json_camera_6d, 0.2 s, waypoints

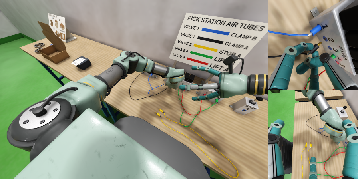R 246 -21 385, -63 -4 78, 77 -15 62, 142, tips 0 -82 147, 71 41 147, -71 41 147. L 302 -34 731, 27 20 94, 46 -88 5, 19, tips 0 -28 100, 12 -1 145, -12 0 145. Base. Head 33 52. Camera 609, 0 -61 -79
{"right": {"position": [0.246, -0.021, 0.385], "rotation": [-0.088, -0.988, -0.128, 0.774, -0.148, 0.616], "gripper": 0.142, "thumb": [0.000, -0.082, 0.147], "index": [0.071, 0.041, 0.147], "middle": [-0.071, 0.041, 0.147]}, "left": {"position": [0.302, -0.034, 0.731], "rotation": [-0.843, -0.423, 0.332, 0.465, -0.884, 0.053], "gripper": 0.019, "thumb": [0.000, -0.028, 0.100], "index": [0.012, -0.001, 0.145], "middle": [-0.012, 0.000, 0.145]}, "base": [0.000, 0.000, 0.000], "head": [0.569, 0.905]}

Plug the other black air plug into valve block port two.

{"right": {"position": [0.246, -0.021, 0.385], "rotation": [-0.088, -0.988, -0.127, 0.774, -0.148, 0.616], "gripper": 0.142, "thumb": [0.000, -0.082, 0.147], "index": [0.071, 0.041, 0.147], "middle": [-0.071, 0.041, 0.147]}, "left": {"position": [0.304, -0.036, 0.732], "rotation": [-0.843, -0.424, 0.331, 0.465, -0.884, 0.054], "gripper": 0.004, "thumb": [0.000, -0.028, 0.100], "index": [-0.004, 0.001, 0.137], "middle": [0.004, 0.001, 0.137]}, "base": [0.000, 0.000, 0.000], "head": [0.569, 0.905]}
